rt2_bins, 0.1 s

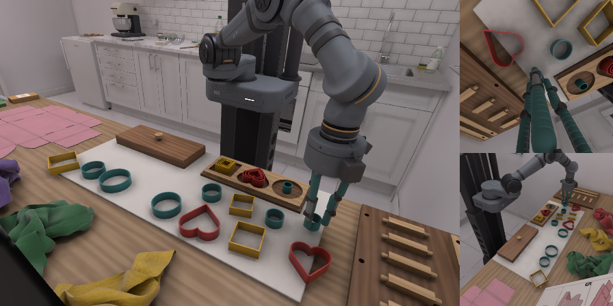R 450 418 49, 0 1 -100, 17 -99 0, 33. Camera 901 440 437, -76 -41 -50, -49 87 4

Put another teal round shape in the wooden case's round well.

0 119 120 137 128 128 128 199
